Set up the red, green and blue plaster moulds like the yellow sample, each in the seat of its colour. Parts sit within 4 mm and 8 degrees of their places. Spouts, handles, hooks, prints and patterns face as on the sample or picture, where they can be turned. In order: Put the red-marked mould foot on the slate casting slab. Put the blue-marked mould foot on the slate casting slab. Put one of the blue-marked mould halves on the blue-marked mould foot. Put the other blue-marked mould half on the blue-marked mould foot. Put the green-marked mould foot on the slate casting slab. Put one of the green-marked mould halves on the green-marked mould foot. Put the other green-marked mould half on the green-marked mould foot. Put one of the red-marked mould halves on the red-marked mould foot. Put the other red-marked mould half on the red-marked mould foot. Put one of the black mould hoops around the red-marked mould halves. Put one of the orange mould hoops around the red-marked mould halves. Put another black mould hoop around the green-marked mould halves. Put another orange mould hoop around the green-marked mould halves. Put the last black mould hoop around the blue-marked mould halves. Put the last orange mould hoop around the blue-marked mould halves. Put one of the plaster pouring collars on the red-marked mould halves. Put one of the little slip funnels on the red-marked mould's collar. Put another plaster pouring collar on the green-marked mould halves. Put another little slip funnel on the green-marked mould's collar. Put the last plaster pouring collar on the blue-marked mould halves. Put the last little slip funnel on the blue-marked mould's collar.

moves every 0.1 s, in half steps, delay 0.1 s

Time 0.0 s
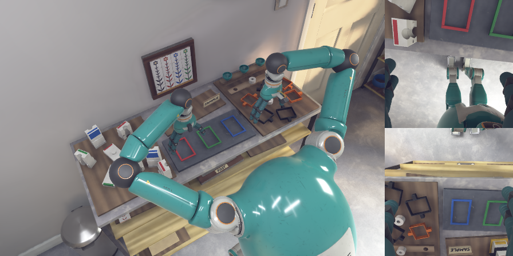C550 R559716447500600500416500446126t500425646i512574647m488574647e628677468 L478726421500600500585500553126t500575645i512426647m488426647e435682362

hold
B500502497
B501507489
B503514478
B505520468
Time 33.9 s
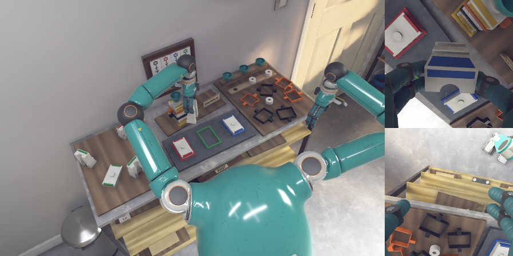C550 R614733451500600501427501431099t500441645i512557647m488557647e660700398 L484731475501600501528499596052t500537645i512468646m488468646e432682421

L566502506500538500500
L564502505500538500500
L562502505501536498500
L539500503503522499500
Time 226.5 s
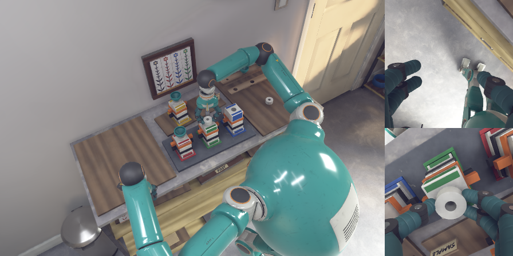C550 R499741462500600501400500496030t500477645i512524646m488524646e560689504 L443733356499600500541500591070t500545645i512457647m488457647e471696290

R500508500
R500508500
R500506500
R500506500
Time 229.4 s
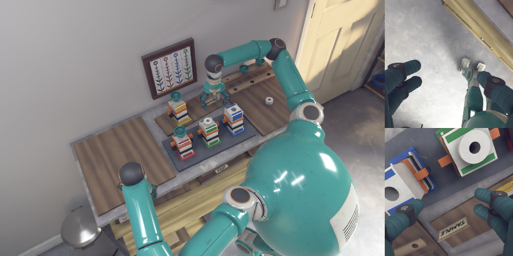C550 R508735481499600502400499496064t500459645i512540647m488540647e573689510 L443733356499600500541500591070t500545645i512457647m488457647e471696290

R546506594504500499500
R547508595504500499500
R547508597504500499500
R547508595504500499500e562508505
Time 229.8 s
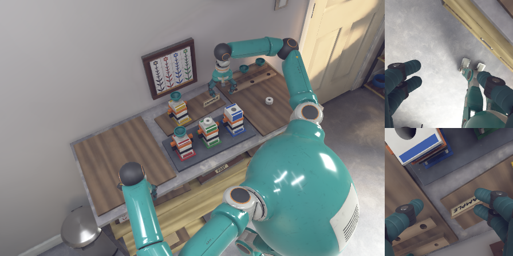C550 R519737504499600505400499496064t500459645i512540647m488540647e591694515 L443733356499600500541500591070t500545645i512457647m488457647e471696290

R547508595504500499500e554506502
R546508594504500499500e551508501
R547508597504500499500
R547510595504500499500
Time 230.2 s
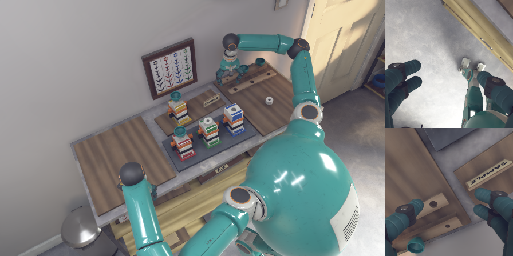C550 R528738522499600507400500496064t500459645i512540647m488540647e600695515 L443733356499600500541500591070t500545645i512457647m488457647e471696290

R547508595506500502500
R546508594
R546510594504500499500
R546514594504500499500
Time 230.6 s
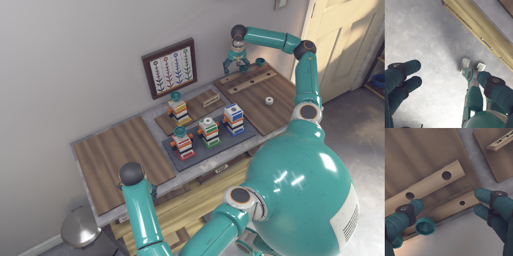C550 R538740543498600509400499496064t500459645i512540647m488540647e608697515 L443733356499600500541500591070t500545645i512457647m488457647e471696290

R546518592504500499500
R544522587504500499500e506506500
R537528576506500500500e502502501
R531532564
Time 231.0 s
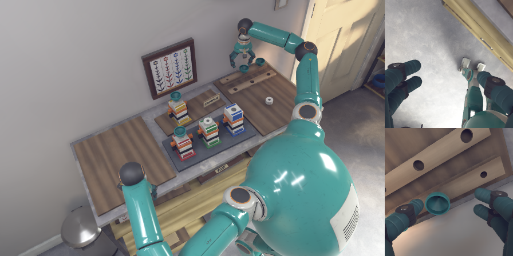C550 R547744562499599512400499495064t500459645i512540647m488540647e610700515 L443733356499600500541500591070t500545645i512457647m488457647e471696290

R523536548
R516538533
R509540518
R504530508
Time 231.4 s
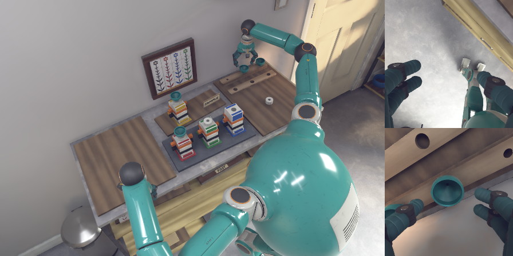C550 R552752572499599513400499496064t500459645i512540647m488540647e609702516 L443733356499600500541500591070t500545645i512457647m488457647e471696290

R502514501
hold
hold
hold
R500512500503500499500
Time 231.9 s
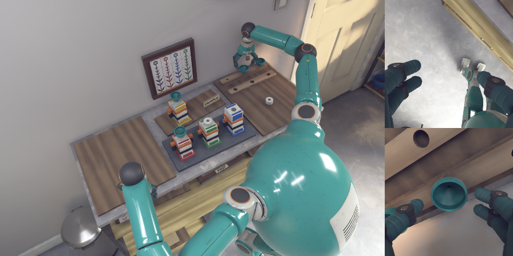C550 R552755572499599513400499495064t500459645i512540647m488540647e610703516 L443733356499600500541500591070t500545645i512457647m488457647e471696290

R500524500504500499500
R500526500
R500520500
R500512500
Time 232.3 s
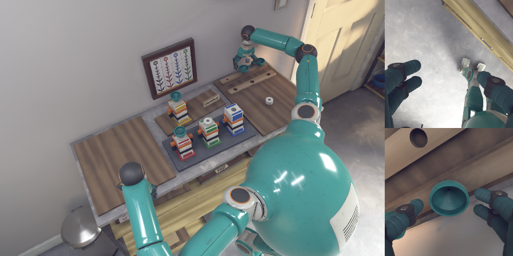C550 R552759572499599515400500496064t500459645i512540647m488540647e611704516 L443733356499600500541500591070t500545645i512457647m488457647e471696290

hold
R500500500
hold
Rt500504500i500496500m500496500
Rt500505500i500495500m500495500
Rt500505500i500495500m500495500
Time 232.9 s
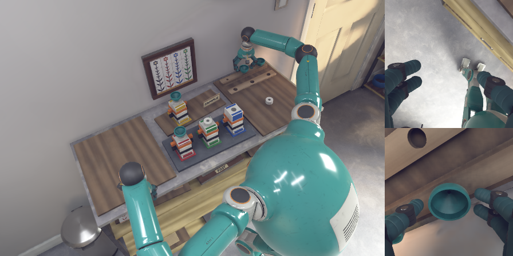C550 R552760572499599515400500496063t500459645i512540647m488539647e611704516 L443733356499600500541500591070t500545645i512457647m488457647e471696290

Rt500505500i500495500m500495500
Rt500505500i500495500m500495500
Rt500505500i500495500m500495500
Rt500505500i500495500m500495500
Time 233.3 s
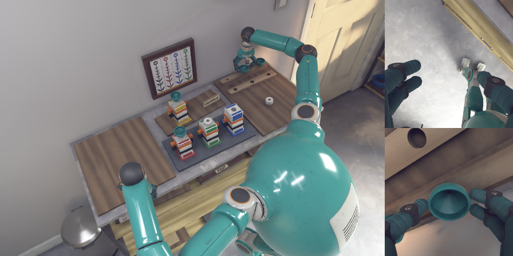C550 R552760572499599515400500495051t500466645i512534647m488533647e611704516 L443733356499600500541500591070t500545645i512457647m488457647e471696290

Rt500501500i500499500m500495500
Rt500501500i500499500m500499500
Rt500506499i500496499m500497499
Rt500511498i500493499m500494499
Rt500513497i500491498m500492498
Rt500511497i500491498
Rt500511497i500489498m500490498
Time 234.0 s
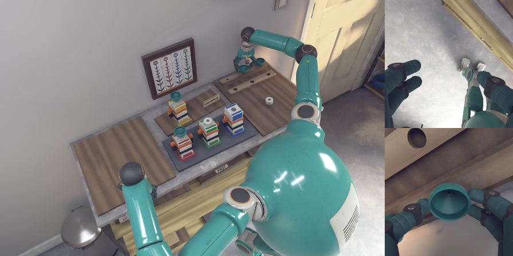C550 R552760572499599515400500495045t500469646i512532647m488530647e611704516 L443733356499600500541500591070t500545645i512457647m488457647e471696290

R500496500
R500486500
R498474499
R497462497
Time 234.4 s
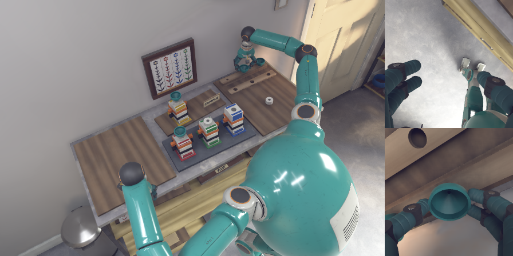C550 R552759572499599515400500495045t500469645i512531647m488530647e611704516 L443733356499600500541500591070t500545645i512457647m488457647e471696290

R495456490
R485454469
R473454448
R464458428
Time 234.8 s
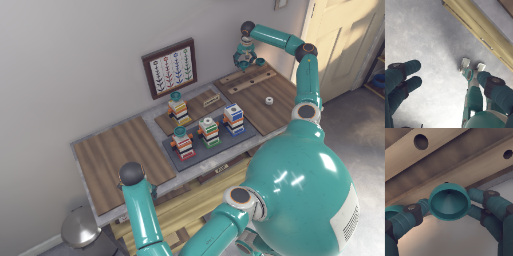C550 R551750569499599515400499495045t500469645i512531647m488530647e611702516 L443733356499600500541500591070t500545645i512457647m488457647e471696290

R458462415
R454466408e493480495
R453468405498500499500
R453472403
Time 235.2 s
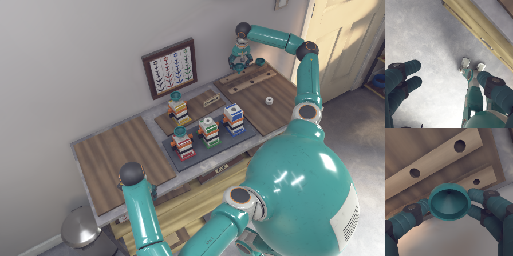C550 R541741549499599516400500496045t500469645i512531647m488530647e610697515 L443733356499600500541500591070t500545645i512457647m488457647e471696290

R453474403
R453476405
R451476404
R453476405e455478497
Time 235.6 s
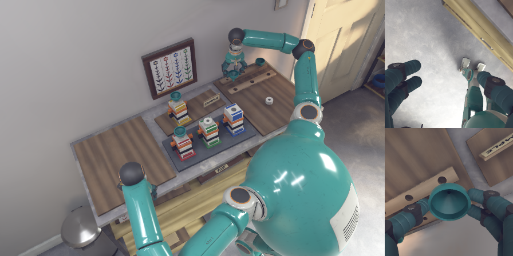C550 R532736531499599516400500496044t500469645i512531647m488530647e605696515 L443733356499600500541500591070t500545645i512457647m488457647e471696290

R453474403
R453474403
R451476403
R451474404
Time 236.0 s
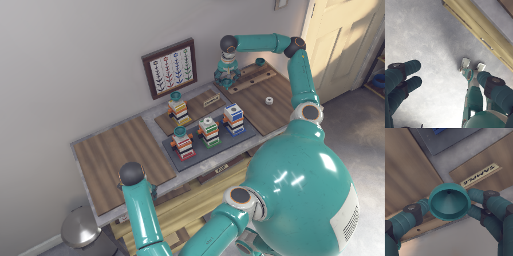C550 R522731510499599516400500496044t500469645i512531647m488530647e594691514 L443733356499600500541500591070t500545645i512457647m488457647e471696290

R453476403e431472480
R453476403497500501500e431470474
R453478403e428470469
R453482405
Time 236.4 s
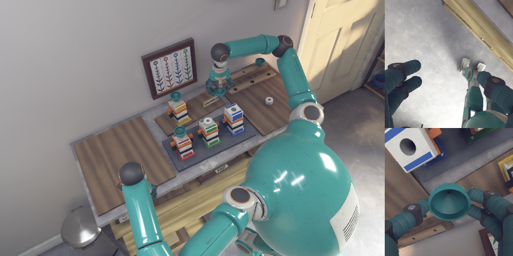C550 R512725489499599515400500496044t500469645i512531647m488530647e579686510 L443733356499600500541500591070t500545645i512457647m488457647e471696290

R453484410
R459494418498500499500
R467502431
R477514450
